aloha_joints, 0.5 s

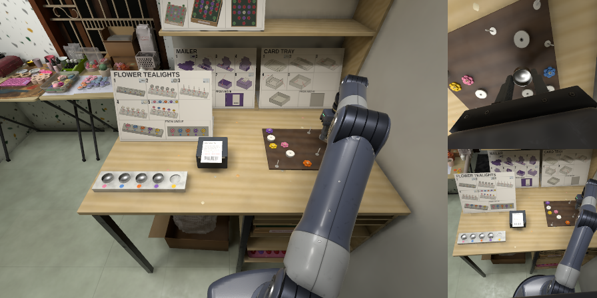R joints 33 62 32 0 86 -24, 599 -350 75, 0 0 -100, -16 -99 0, 39. Torso joints 424. Base. Head -6 45. Camera 22 144 632, 70 -7 -71, -10 -99 0
[0.576, 1.089, 0.555, -0.001, 1.495, -0.417, 0.35, 0.424, 0.000, 0.000, 0.000, -0.104, 0.787]

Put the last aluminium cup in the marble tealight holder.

[0.454, 0.852, 0.885, -0.002, 1.401, -0.303, 0.33, 0.424, 0.000, 0.000, 0.000, -0.104, 0.787]
